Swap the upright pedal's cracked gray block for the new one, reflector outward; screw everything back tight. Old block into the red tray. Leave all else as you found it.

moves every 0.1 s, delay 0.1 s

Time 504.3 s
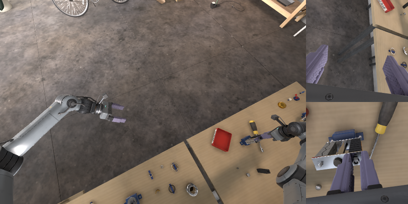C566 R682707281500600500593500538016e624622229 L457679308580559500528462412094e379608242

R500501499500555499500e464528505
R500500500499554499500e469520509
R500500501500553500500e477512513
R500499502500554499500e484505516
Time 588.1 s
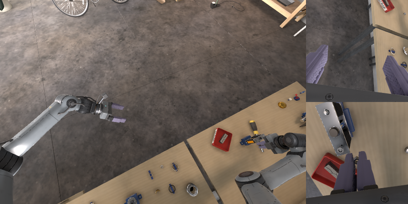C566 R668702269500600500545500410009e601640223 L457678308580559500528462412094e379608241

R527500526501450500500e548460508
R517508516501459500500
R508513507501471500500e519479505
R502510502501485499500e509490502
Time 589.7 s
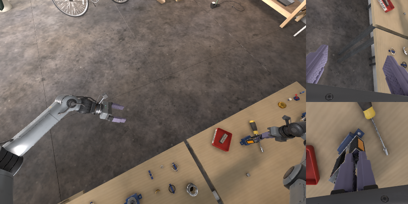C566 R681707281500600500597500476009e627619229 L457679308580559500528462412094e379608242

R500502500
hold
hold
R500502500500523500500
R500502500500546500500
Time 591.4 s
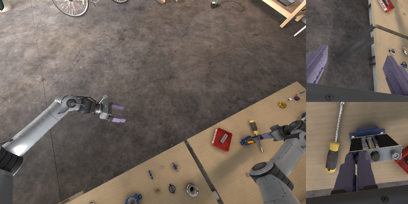C566 R681707281500600500408500461009e609634231 L457678308580559500528462412094e379608242

R500502500500555499500
R500502500500555499500
R501502500501554500500
R501502500501554500500e497495514
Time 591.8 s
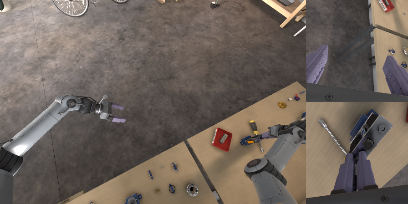C566 R681707281500600500409500541009e605635234 L457678308580559500528462412094e379608242

R501501500500554500500
R501501500500554500500
R501501500500554499500
R501501500500555499500
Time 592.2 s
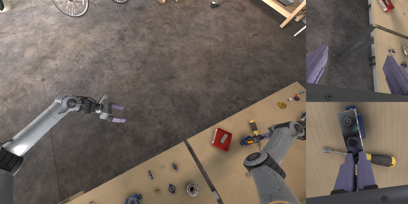C566 R681707281500600500468500595009e605633240 L457679308580559500528462412094e379608242

R501501500500555500500
R501501500500554500500
R501501500500554499500
R501501500500554499500
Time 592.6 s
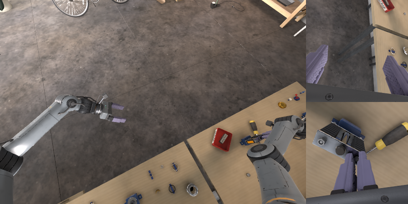C566 R681707281500600500548501588009e607627247 L457679308580559500528462412094e379608242

R501501500501554500500
R501501500501554500500
R501501500500554500500
R500501500500554500500
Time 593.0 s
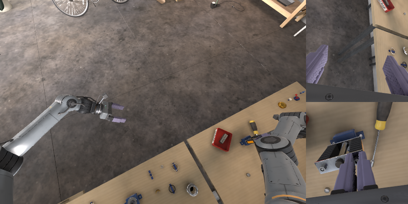C566 R681707281500600500597500525009e610620254 L457679308580559500528462412094e379608242

R500501500500555499500
R500501500500555499500
R500501500500554500500
R500501500500553500500
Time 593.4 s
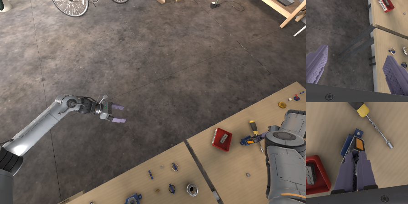C566 R681707281500600500584500445009e613614257 L457679308580559500528462412094e379608242

R500501500500553500500
R500501500500554500500
R500501500500554500500
R500501500500550500510
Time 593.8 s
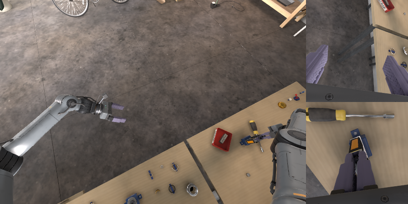C566 R681707281500600500516500401009e617609257 L457679308580559500528462412094e379608242

R500501500500530500507
R500501500500510500500
hold
hold
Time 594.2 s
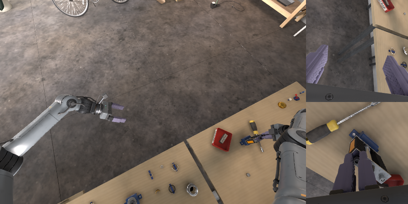C566 R682707281500600500478500402018e619607257 L457679308580559500528462412094e379608242

hold
hold
hold
R500500500500477500500
R500500500500453500500
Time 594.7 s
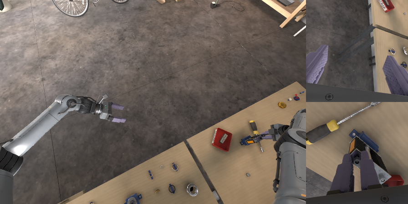C566 R682707281500600500484500401016e619607257 L457679308580559500528462412094e379608242

R499500500501446500500
R500500500501446500500
R500500500500446500500e491512499
R500500499500446500500
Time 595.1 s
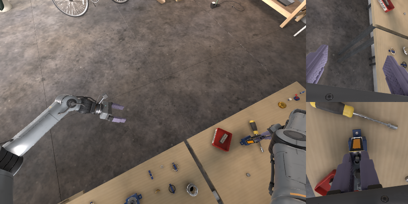C566 R681707281500600500561500421016e616610257 L457679308580559500528462412094e379608242

R499501500500445500500
R500500500500446500500
R500500500500446500500
R501500500500446500500
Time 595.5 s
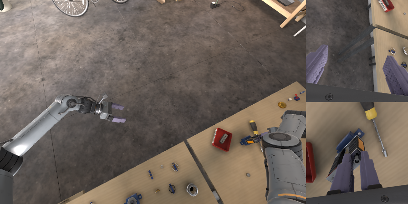C566 R681707281500600500600500493016e613616256 L457678308580559500528462412094e379608242

R500500500500446500500
R500500500500446500500
R500501500500446500500e491519485
R501500500501446500500
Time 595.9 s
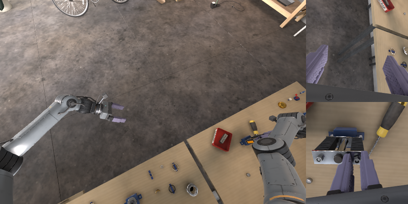C566 R681707281500600500572500569016e609622252 L457678308580559500528462412094e379608242

R500501500501446501500
R500500500500446500500
R500500500500446500500
R500501500500446500500
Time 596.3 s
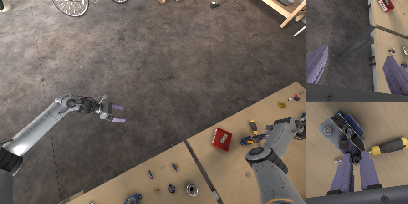C566 R681707281500600500496500600016e606630245 L457678308580559500528462412094e379608242

R501500500501446500500
R500499500501446500500
R500500500500447500500
R500500500500447500500
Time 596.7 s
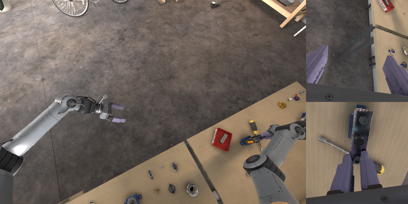C566 R681707281500600500423500564016e605634238 L457678308580559500528462412094e379608242

R501499500501446500500
R501500500501446500500
R500500500500446500500
R500500501500446500500
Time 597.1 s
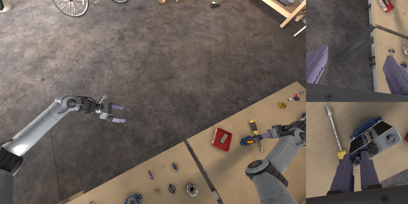C566 R681707281500600500403500475016e607635232 L457678308580559500528462412094e379608242

R500500501500446500500
R500500500500446500500
R500500500500446501500
R500499500501447501500e513491497
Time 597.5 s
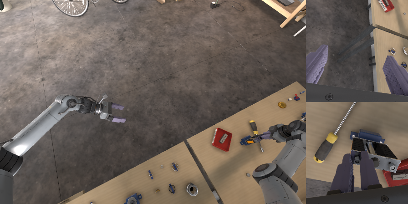C566 R681707281501600499445500417016e611633230 L457678308580559500528462412094e379608242

R500499500501447500500
R499501500500446500500
R500500500500446500500
R501499501500446500500
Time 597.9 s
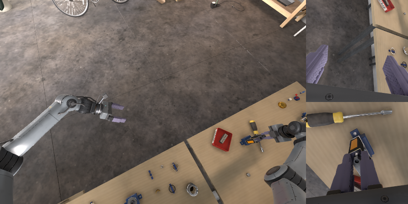C566 R681707281501600500525500403016e618628228 L457679308580559500528462412094e379608242

R500500500500446501500e515485501
R500499500500447501500
R499500500500446500500
R500500501501448500500
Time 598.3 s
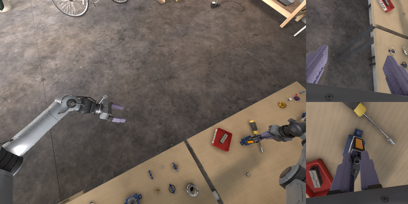C566 R681707281500600500588500453016e625621229 L457678308580559500528462412094e379608242

R500500500500461501500e511483505
R500499500500473500500e509485506
R501499500500479500500
R500500499500480500500e506490505
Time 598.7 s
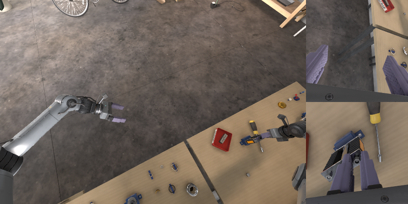C566 R681707281500600500600500508016e629615230 L457679308580559500528462412094e379608242

R499500501500480500500
R501499501500487500500
hold
hold
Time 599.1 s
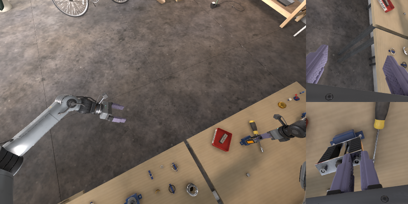C566 R682707281500600500595500531016e632611232 L457679308580559500528462412094e379608242

R499500500500500500484
hold
hold
hold
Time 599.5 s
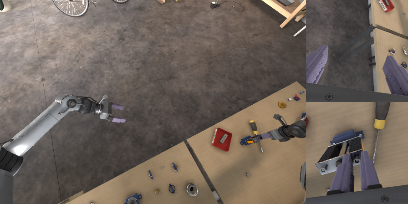C566 R681707281500600500595500531016e632610232 L457679308580559500528462412094e379608242

hold
hold
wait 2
R500500500500523500500
R500500500500546500500
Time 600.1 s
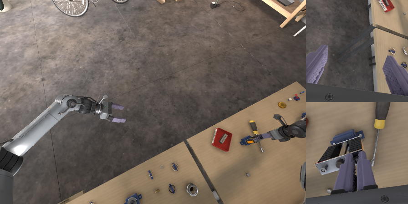C566 R681707281500600500597500526009e632610232 L457679308580559500528462412094e379608242

R500500500500554500500
R500500500500554500500
R500500500501554500500
R500500500501554500500
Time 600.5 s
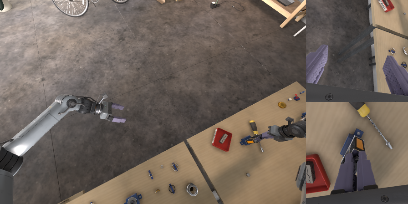C566 R681707281500600500585500447009e631612231 L457679308580559500528462412094e379608242

R500500500500554500500
R500500500500555501500
R500500500500555501500e492511497
R500500501500554500500
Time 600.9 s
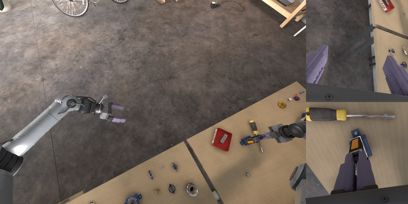C566 R681707281500600500517500401009e629616230 L457679308580559500528462412094e379608242

R500500501500554500500
R500500501500554500500
R500500501500554500500
R500500501500554500500e484517500
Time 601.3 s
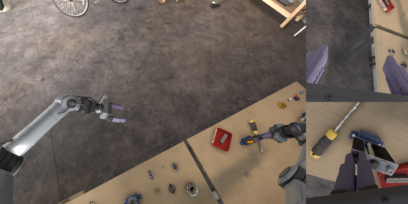C566 R681707281500600500438500421009e624621228 L457679308580559500528462412094e379608242

R500500501500554500500
R500500501501555500500
R500500501501555500500
R500500501500554500500
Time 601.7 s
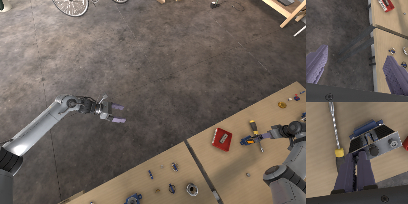C566 R681707281500600500400500494009e617628228 L457678308580559500528462412094e379608242

R501500501500554500500
R501500501500554500500
R501500501501554500500
R501500501501554500500
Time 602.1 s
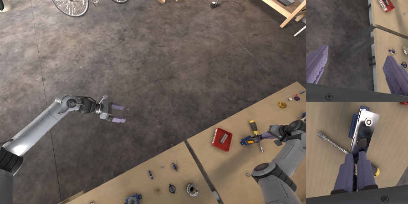C566 R681707281500600500428500570009e610633230 L457678308580559500528462412094e379608242

R501500500500554500500
R501500500500554500500
R501500500500554499500
R501500500500553499500
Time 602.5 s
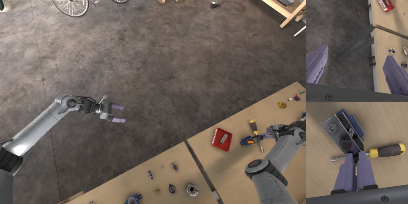C566 R681707281500600500504500600009e606635233 L457678308580559500528462412094e379608242

R501500500500554500500
R501500500500554500500
R501500500500554500500
R501500500500554500500
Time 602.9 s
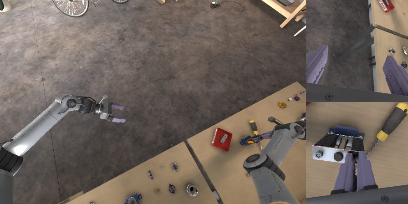C566 R681707281500600500577500564009e605634238 L457678308580559500528462412094e379608242

R501500500500554500500
R501500499500554500500
R501500499500554500500
R501500499500554500500
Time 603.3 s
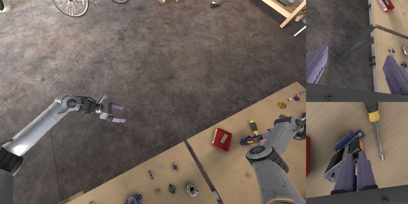C566 R681707281500600500599500485009e606629246 L457678308580559500528462412094e379608242

R500500500500553500500e506485514
R500500499500553500500
R500500499500554500500
R500500499499554500500
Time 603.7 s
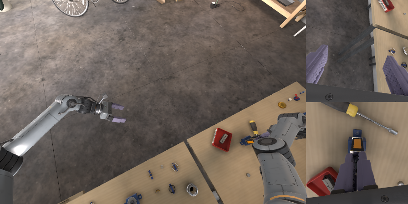C566 R681707281500600501556501417009e609622252 L457679308580559500528462412094e379608242

R500500500499554500500
R500500500500550500510
R500500500500531500507
hold
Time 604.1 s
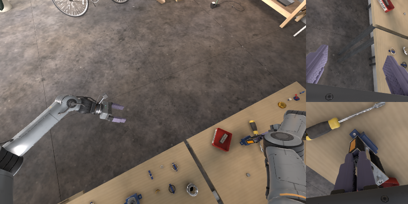C566 R681707281500600500482500402009e613615256 L457679308580559500528462412094e379608242

hold
R500500500
hold
hold
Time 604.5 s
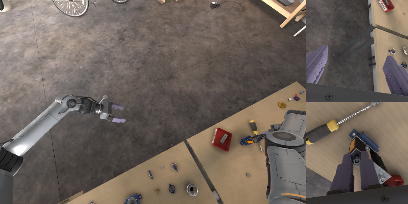C566 R681707281500600500479500402016e614614256 L457679308580559500528462412094e379608242

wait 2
R500500500500477500500e495509497
R500500500500454500500
R499501500500446500500
R501500500500446500500
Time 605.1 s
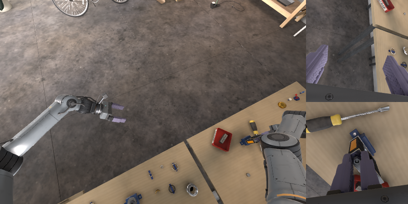C566 R681707281500600500514500401016e612617255 L457678308580559500528462412094e379608242

R500500500500446500500e491517488
R500500500500446500500
R500501500500446500500
R500500500501446500500
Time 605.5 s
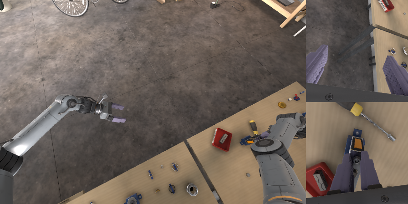C566 R681707281500600499583499444016e608624251 L457679308580559500528462412094e379608242

R500500500501446500500
R500501500500446500500
R500500500500446500500
R500500500500446500500
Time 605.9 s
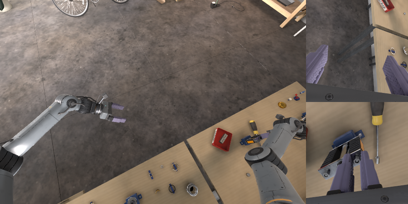C566 R681707281500600500597500525016e605630244 L457679308580559500528462412094e379608242

R501500500500447500500
R501500500500447501500
R501500500501446501500
R500500500501446500500
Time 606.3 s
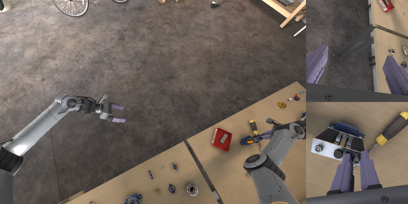C566 R681707281500600499547501588016e605634237 L457679308580559500528462412094e379608242

R500500500500446500500
R500500500500446500500
R501499500501447500500
R500500500501446500500
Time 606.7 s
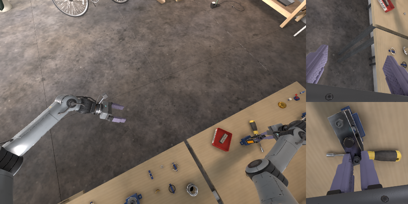C566 R682707281500600499465501594016e607635233 L457679308580559500528462412094e379608242

R499500500500446500500e514493493
R500500500500446500500
R500500500500446501500
R500500501500446501500
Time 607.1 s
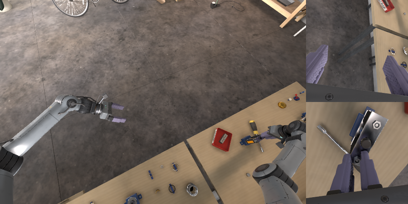C566 R682707281501600500407501537016e612632229 L457679308580559500528462412094e379608242

R500500501500446500500
R500500500500446500500
R500500500500447500500
R500499500500447500500
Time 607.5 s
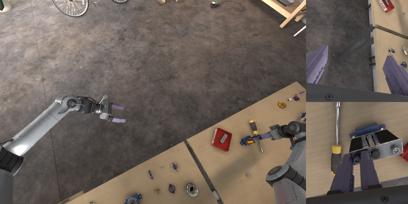C566 R681708281501600500411500455016e620626228 L457679308580559500528462412094e379608242

R500500500500446501500e513487501
R500500500500446501500
R500500501501446500500
R501499500501446500500
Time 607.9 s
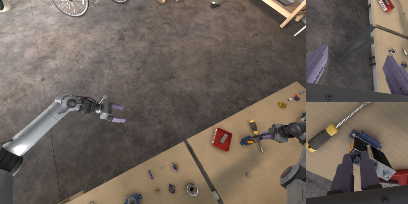C566 R681707281500600500473500404016e626620229 L457679308580559500528462412094e379608242

R500500499500446500500
R500499500500446500500
R499500501500446500500
R500500501500446500500
